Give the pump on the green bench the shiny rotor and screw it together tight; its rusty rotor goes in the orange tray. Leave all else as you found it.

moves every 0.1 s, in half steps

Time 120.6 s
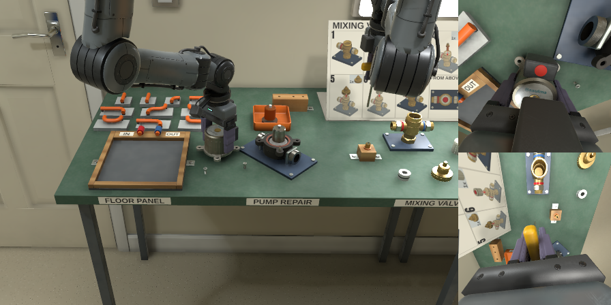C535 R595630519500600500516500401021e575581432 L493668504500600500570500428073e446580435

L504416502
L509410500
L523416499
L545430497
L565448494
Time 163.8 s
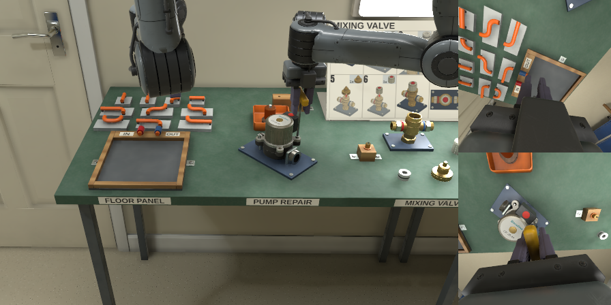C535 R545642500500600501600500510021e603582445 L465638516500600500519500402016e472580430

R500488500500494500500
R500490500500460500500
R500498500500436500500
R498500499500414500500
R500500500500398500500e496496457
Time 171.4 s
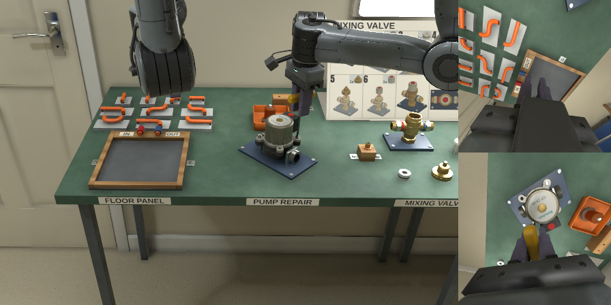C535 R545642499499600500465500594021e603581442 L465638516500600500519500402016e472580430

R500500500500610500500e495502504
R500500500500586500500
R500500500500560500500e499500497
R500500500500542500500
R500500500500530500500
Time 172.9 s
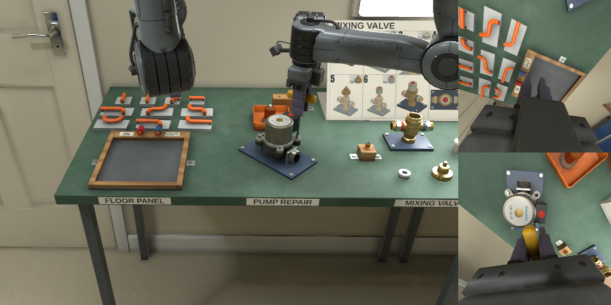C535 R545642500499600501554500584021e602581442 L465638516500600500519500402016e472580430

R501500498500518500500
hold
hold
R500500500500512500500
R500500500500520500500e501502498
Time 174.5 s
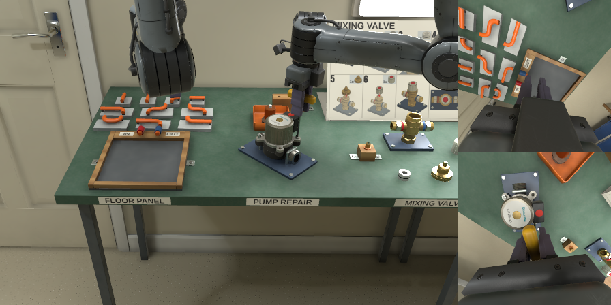C535 R545642500499600501562500579021e602581442 L465638516500600500519500402016e472580430

R500500500500484500500
R500494500500490500504
R500484500500494500500
R500474500500490500500
R502468496500480500500
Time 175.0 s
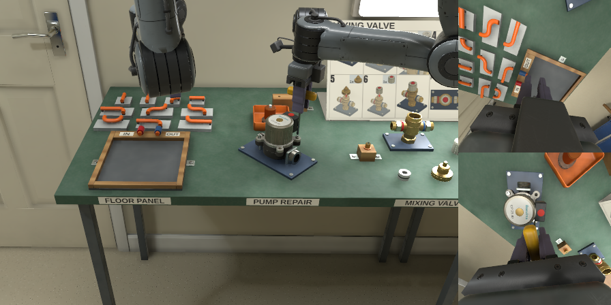C535 R545639500499600501552500585021e606581445 L465638516500600500519500402016e472580430

R505476487500448500500
R506488476498416499500
R504496472498402499500
R499498477500398500500
R494500478499398502500
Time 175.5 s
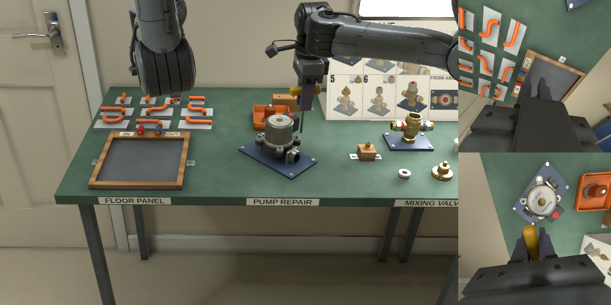C535 R546635494500600500480500598021e613579441 L465638516500600500519500402016e472580430

R489500478499396502500
R484500480502398501500
R483500482502398501500
R482500483500398500500
R479500484500398500500
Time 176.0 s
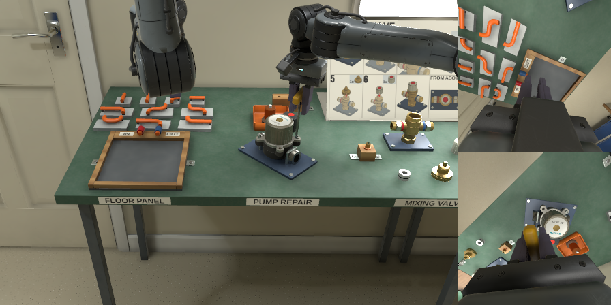C535 R542635489500600500407500538021e613578436 L465638516500600500519500402016e472580430

R478500486500398500500
R477500488500398500500
R477500492500398500500
R475500496500398500500
R474500497498398499500
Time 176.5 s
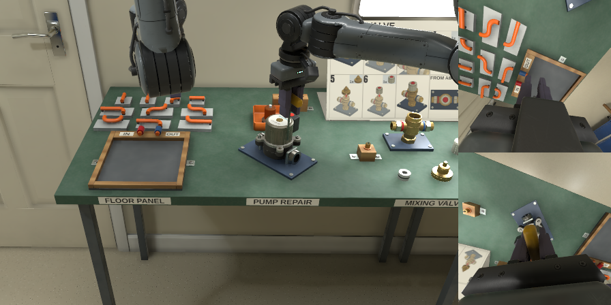C535 R536636486500600500417500444021e610578435 L465638516500600500519500402016e472580430

R473498499500398500500
R475498500500398500500
R474500502500398500500
R475500504500398500500
R476500507500398500500
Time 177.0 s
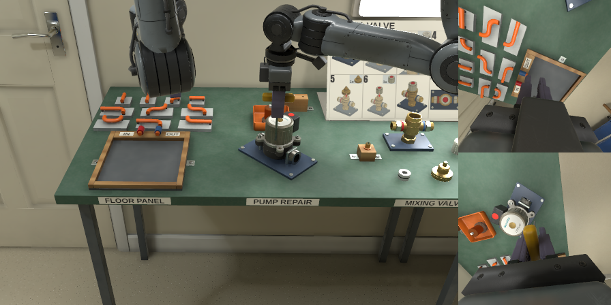C535 R529635486501600500501500400021e603580435 L465638516500600500519500402016e472580430

R478500511500398500500
R479500514500398500500
R478500515500398500500
R480498516500398500500
R481498519500398500500
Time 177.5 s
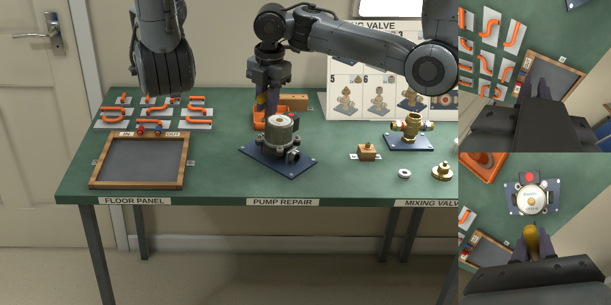C535 R523635490500600501583500445021e592582436 L465638516500600500519500402016e472580430

R482500520500398500500
R484500521500398500500
R487500520500398500500
R490502522500398500500
R497506523500398500500
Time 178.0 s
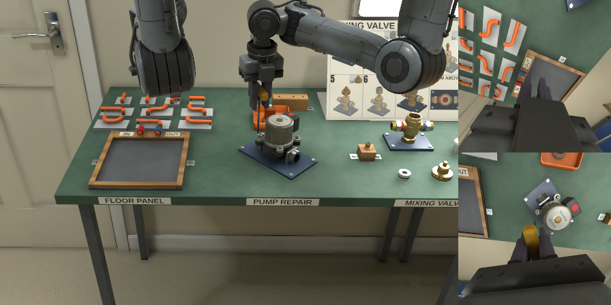C535 R519636495499600501592500538021e580583438 L465638516500600500519500402016e472580430

R504508523500398500500
R506512519500400500500e484500516
R507514513500412500500e499502515
R508514507500428500500
R505508503500458500500
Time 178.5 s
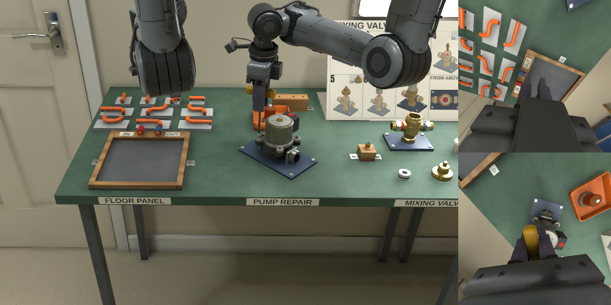C535 R520639500499600500531500595021e576583442 L465638516500600500519500402016e472580430

hold
hold
hold
R500502500500500500500
R500506500
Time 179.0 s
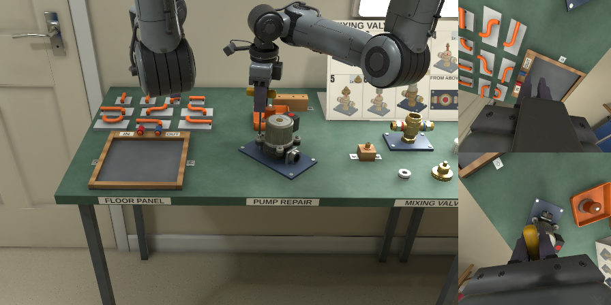C535 R520640500499600500525500597021e576583443 L465638516500600500519500402016e472580430

R500506500
R500506500500502500500
R500504500500514500500
R500502500500528500500
R500502500500532500500
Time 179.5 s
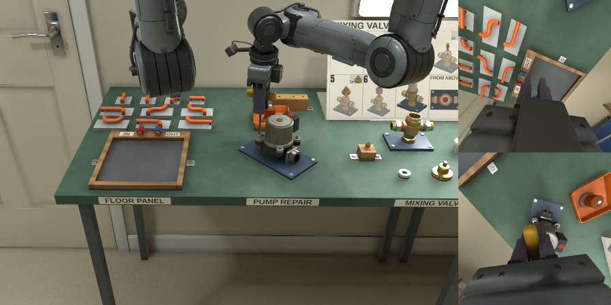C535 R520641500499600500538500592021e579583444 L465638516500600500519500402016e472580430

R500502500500528500500
R500502500500516500500
R500500500500506500500
hold
hold
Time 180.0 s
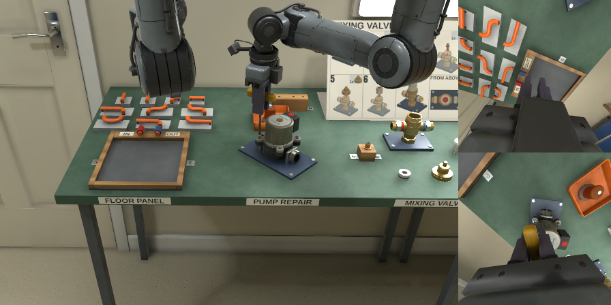C535 R520641500499600500548500588021e580583444 L465638516500600500519500402016e472580430

R500500500500530500500
R500500500502564501500
R501500498502588501500
R500500500500604500500
R500500500500610500500
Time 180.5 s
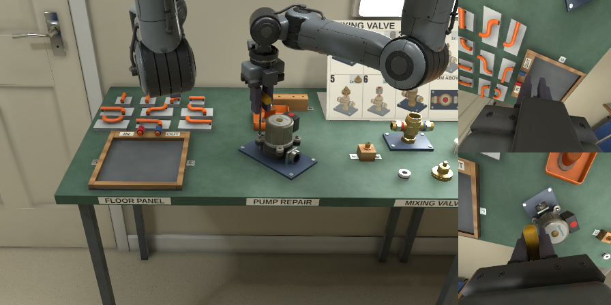C535 R520641500499600501594500533021e585583444 L465638516500600500519500402016e472580430

R500500500500612500500
R500500500500612500500
R500500500500612500500
R500500500500612500500
R500500500500614500500
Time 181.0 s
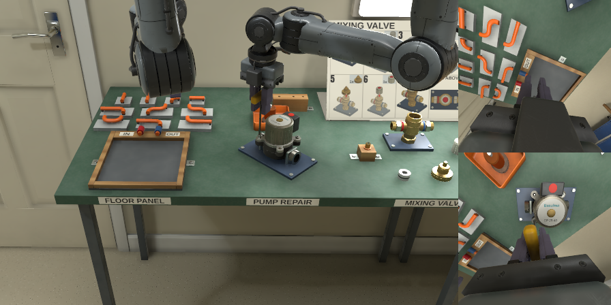C535 R520641500501600501574500433021e590583444 L465638516500600500519500402016e472580430

R500500500500612500500
R500500500500612500500
R500500500499612502500
R500500500500612500500
R500500500500612500500
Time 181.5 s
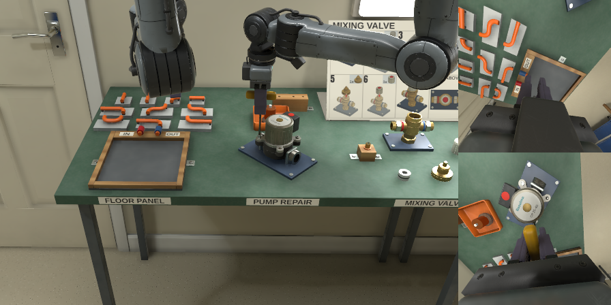C535 R520641500501600500477500403021e592583446 L465638516500600500519500402016e472580430

R500500500500612500500
R500500500500612500500
R500500500500612500500
R500500500500612500500
R500500500500612500500e493500517
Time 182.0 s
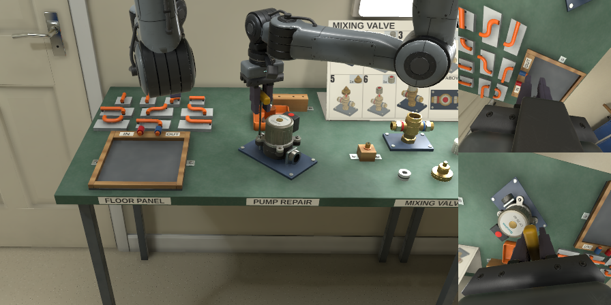C535 R520641500500600499403500474021e592583449 L465638516500600500519500402016e472580430

R500500500500612500500
R500500500500612500500
R500500500500612500500
R500500500499612502500
R500500500499612502500
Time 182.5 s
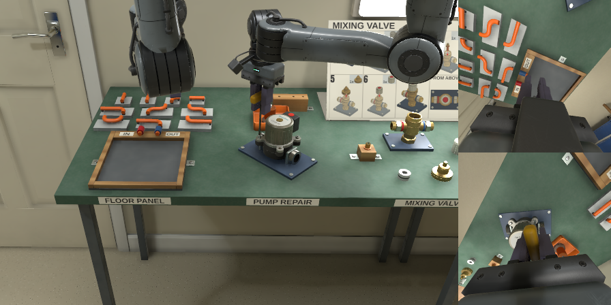C535 R520641500499600499431500572021e589583453 L465638516500600500519500402016e472580430

R501500498500612500500
R501500498500612500500e494500511
R500500500500610500500e499500502
R500500500500594500500e501500498
R500500500500570500500e504500500
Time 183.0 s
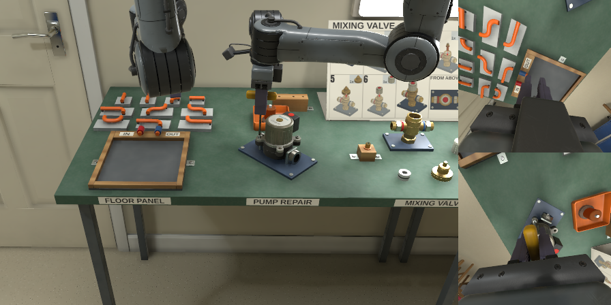C535 R520641500499600500520500598021e588583455 L465638516500600500519500402016e472580430

R500494500
R500490500500496500500
R500492500500460500500
R500496500500434500500
R500498500500410500500
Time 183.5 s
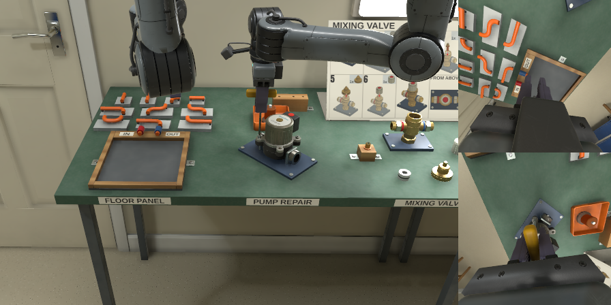C535 R520640500499600500493500600021e590583455 L465638516500600500519500402016e472580430

R500500500500392500500
R500500500500386500500
R500500500500386500500
R500500500500386500500
R500500500499386502500
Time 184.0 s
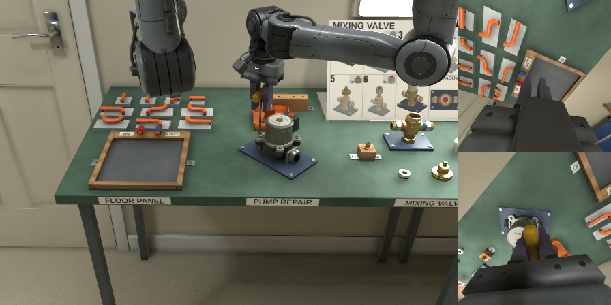C535 R520640500500600499408500540021e592583450 L465638516500600500519500402016e472580430

R500500500499384502500
R500500500500384500500
R499498502500384500500
R500498500500386500500
R500500500500386500500
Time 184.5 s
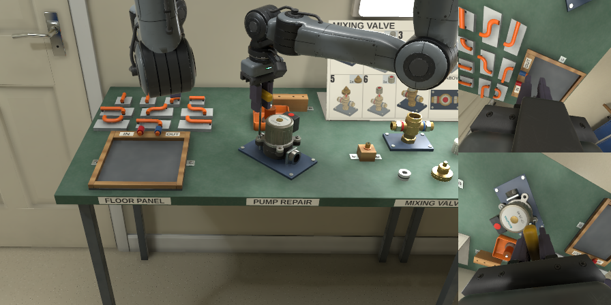C535 R520640500501600499423500436021e592583445 L465638516500600500519500402016e472580430

R500500500500384500500
R500500500500384500500
R500500500500384500500
R500500500500386500500
R498500499500386500500
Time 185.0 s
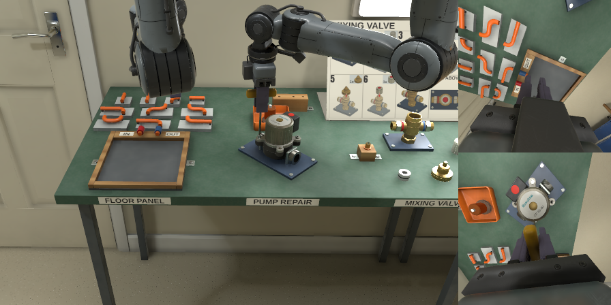C535 R520640500501600500522500402021e589583444 L465638516500600500519500402016e472580430

R500500500500384500500
R500500500500384500500
R500500500500384500500
R500500500500384500500
R500500500500386500500
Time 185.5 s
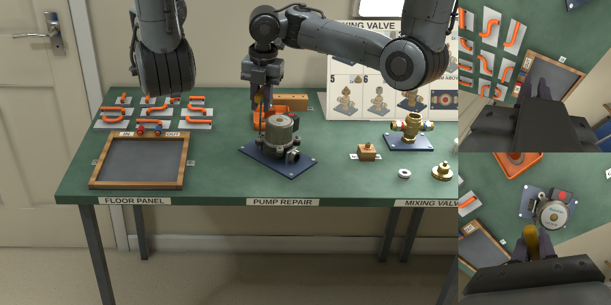C535 R520640500500600501597501476021e585583443 L465638516500600500519500402016e472580430

R500500500500386500500
R500500500500384500500
R500498500500384500500e477498501
R500500500499386497500e488498498
R501500498501388498500e494500499
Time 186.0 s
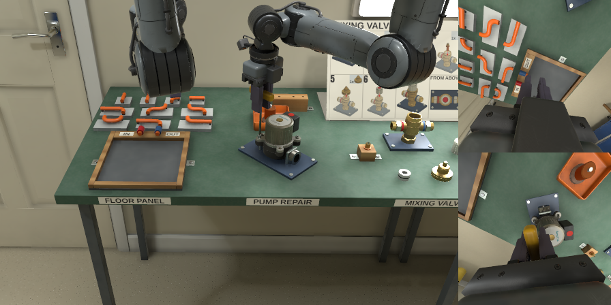C535 R520640500499600501566500575021e579583444 L465638516500600500519500402016e472580430

R500500500500404500500e490500497
R500500500500426500500
R500500500500458500500e496500498
hold
hold
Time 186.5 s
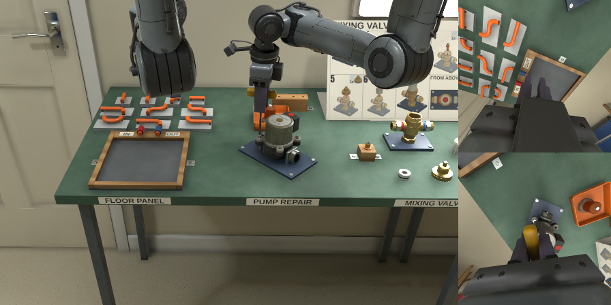C535 R520640500499600500525500597021e578583443 L465638516500600500519500402016e473580430

hold
R500500500500500500500
R500504500
R500508500
R500508500
R500506500
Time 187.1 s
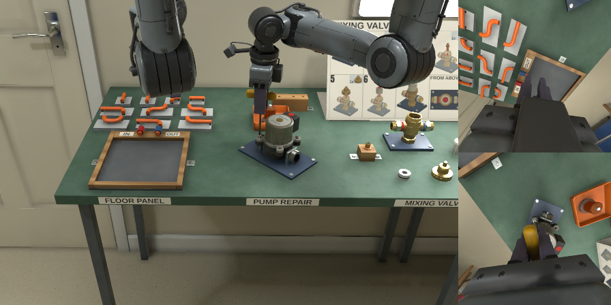C535 R520641500499600501525500597021e579583445 L465638516500600500519500402016e473580430

hold
hold
R500500500500530500500
R500500500500562500500
R500500500500586500500
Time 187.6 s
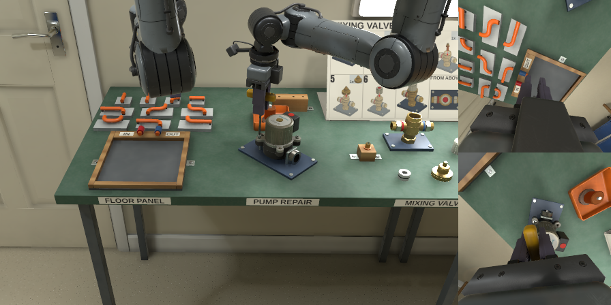C535 R520641500499600501547500588021e581583445 L465638516500600500519500402016e472580430

R500500500499600502500
R500500500500606500500
R500500500500608500500
R500500500500610500500
R500500500500610500500
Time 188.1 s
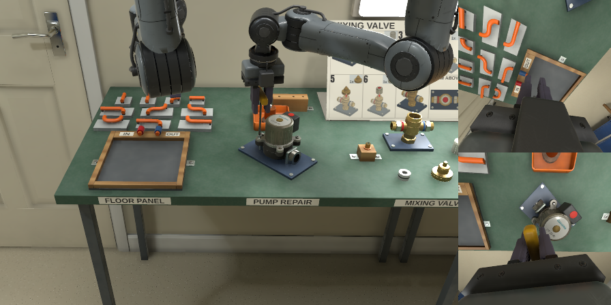C535 R520641500500600501600500508021e588583444 L465638516500600500519500402016e473580430

R500500500500608500500
R498500499500608500500
R500500500500608500500
R500500500500608500500
R500500500500610500500
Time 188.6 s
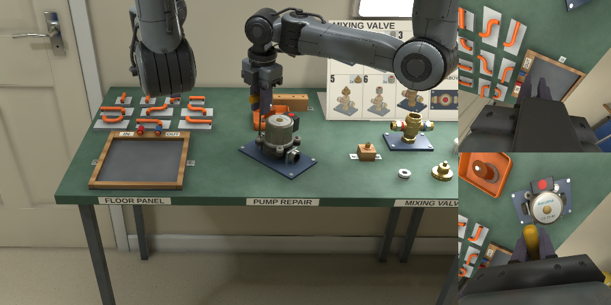C535 R520641500501600501557500418021e591583445 L465638516500600500519500402016e473580430

R500500500500610500500
R500500500500608500500
R500500500500608500500
R500500500499608502500
R500500500500608500500
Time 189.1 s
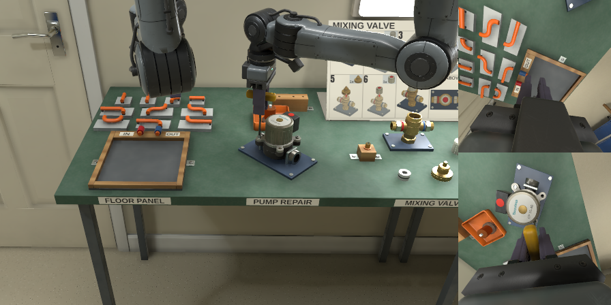C535 R520641500501600500458500409021e592583446 L465638516500600500519500402016e473580430

R500500500500608500500
R500500500500608500500
R500500500500610500500e490500518
R500500500500610500500
R500500500500608500500
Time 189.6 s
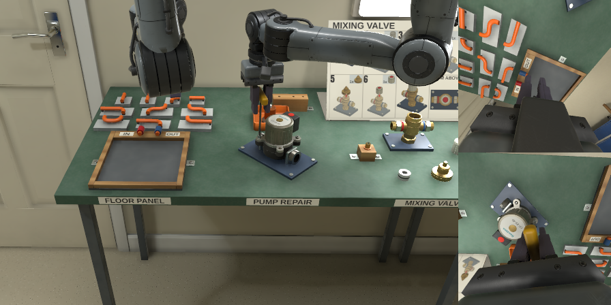C535 R520641500500600499400500490021e591583451 L465638516500600500519500402016e472580430

R500500500499608502500
R500500500499608502500
R500500500500610500500
R500500500500610500500
R500500500500608500500e491500509
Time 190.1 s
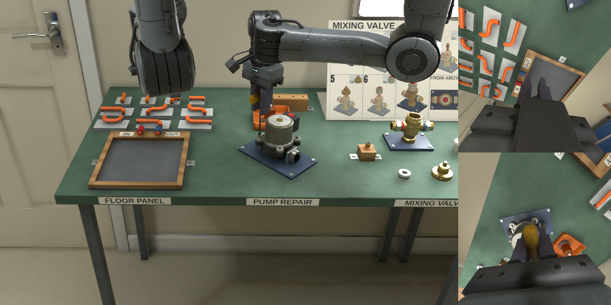C535 R520641500499600499441500581021e588583455 L465638516500600500519500402016e472580430

R500500500500608500500e498502499
R501500498500606500500e500502496
R501500498500590500500e502502496
R500500500500568500500
R500494500e508500507
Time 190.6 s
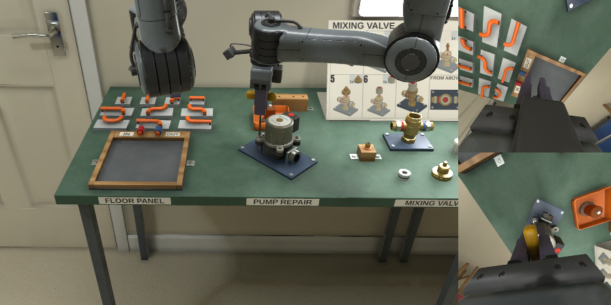C535 R520641500499600501525500597021e588583455 L465638516500600500519500402016e472580430

R500490500500494500500e514500503
R500492500500460500500
R500496500500434500500
R500498500500410500500
R500500500500394500500
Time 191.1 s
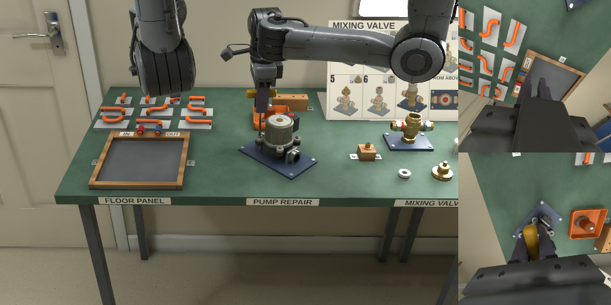C535 R520640500499600500482500598021e591583454 L465638516500600500519500402016e472580430

R500500500499386502500
R500500500499384502500
R500500500500386500500
R500500500502386501500
R500500500500384500500
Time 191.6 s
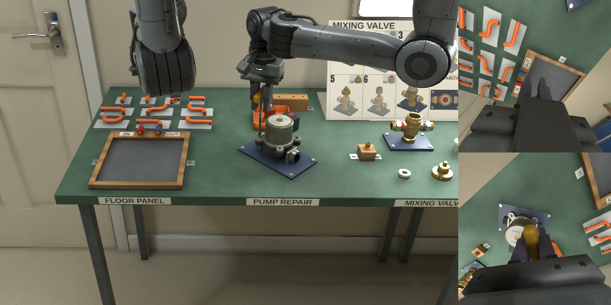C535 R520640500499600499404500529021e592583448 L465638516500600500519500402016e472580430

R500500500500384500500
R499498502500386500500
R500498500500386500500
R500500500500384500500
R500500500500384500500
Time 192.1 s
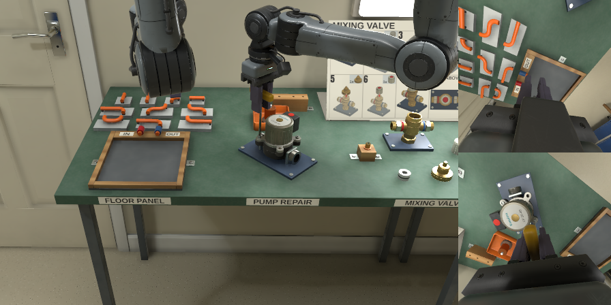C535 R520640500501600499431500428021e591583445 L465638516500600500519500402016e472580430

R498500499500386500500
R498500499500384500500
R500500500500384500500
R500500500500384500500
R500500500500384500500
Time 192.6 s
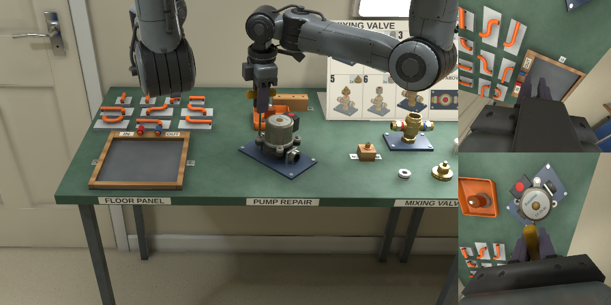C535 R520640500501600501534500406021e588583443 L465638516500600500519500402016e472580430

R500500500500386500500
R500500500500386500500
R500500500501384498500
R500500500500384500500
R500498500500386500500
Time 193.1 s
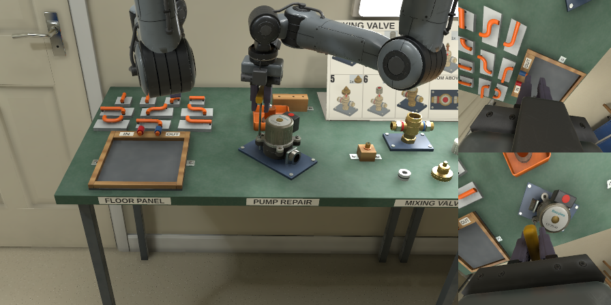C535 R520640500500600501599501488021e583583444 L465638516500600500519500402016e472580430

R500498500500386500500
R500500500501384498500e481500501
R500500500500384500500e492500498
R501500498498388499500e495498497
R500500500500404500500
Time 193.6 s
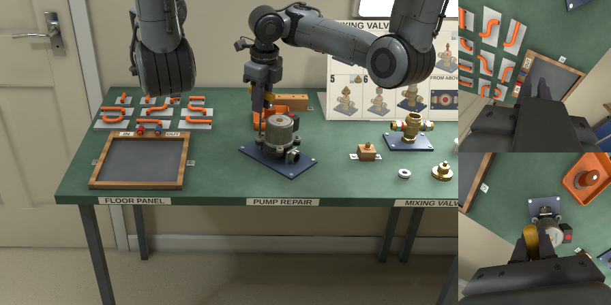C535 R520640500499600500557500582021e578583443 L465638516500600500519500402016e472580430

R499500502500426500500e493500501
R502500501500458500500
R501500498
hold
hold
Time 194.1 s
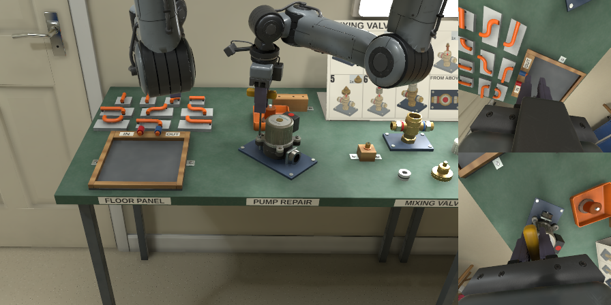C535 R520640500498600500525500597021e578583444 L465638516500600500519500402016e472580430

R500502500
R500504500
R500506500
R500508500
R500506500
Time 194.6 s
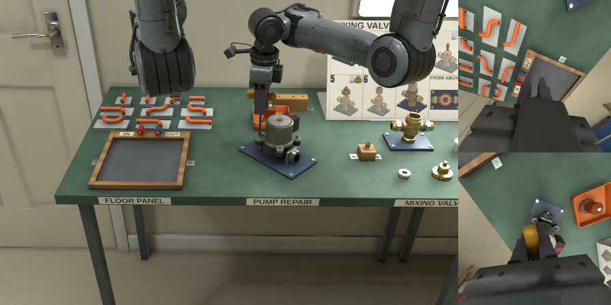C535 R520641500498600500525500597021e579583445 L465638516500600500519500402016e472580430

hold
hold
R500502500500530500500
R500502500500562500500
R500500500500586500500
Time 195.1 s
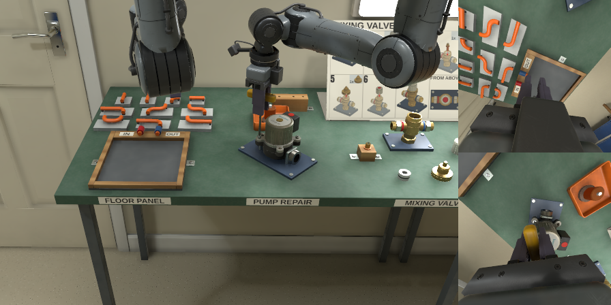C535 R520641500499600501553500585021e582583445 L465638516500600500519500402016e472580430

R500500500500602500500
R500500500500610500500
R500500500500610500500
R498500499500610500500
R498500499500610500500
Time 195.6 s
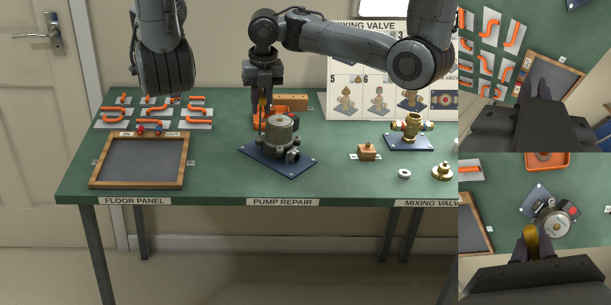C535 R520642500500600502600500497021e588583444 L465638516500600500519500402016e472580430

R500500500499610502500
R500500500499610502500
R498500499500610500500
R498500499500610500500
R500500500499610502500
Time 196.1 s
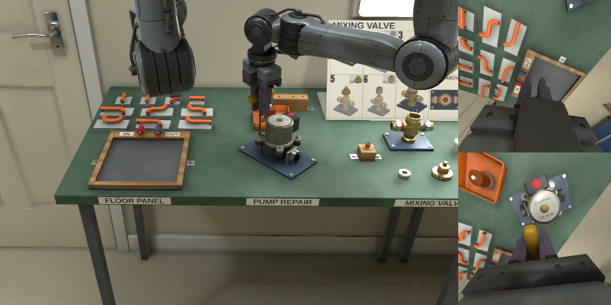C535 R520642500501600501547500412021e592583445 L465638516500600500519500402016e472580430

R500500500499610502500
R498500499500610500500
R499500502500610500500
R499500502499610502500
R500500500499610502500
